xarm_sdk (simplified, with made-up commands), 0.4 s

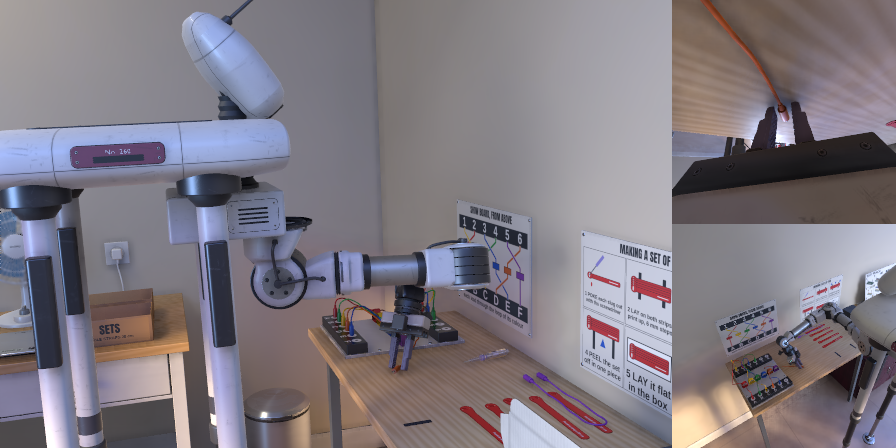R 546 220 15, -32 -34 -89, 73 -69 0, 21. Base. Camera 47 -1252 608, 23 96 -16, 97 -24 -5
arm.set_servo_cartesian([545.5, 220.2, 15.3, -179.8, 27.7, 46.6])
arm.set_gripper_position(166)
base.move(0.0, 0.0, 0.0)

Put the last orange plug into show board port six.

arm.set_servo_cartesian([545.5, 220.2, 14.3, -179.7, 27.8, 46.7])
arm.set_gripper_position(4)
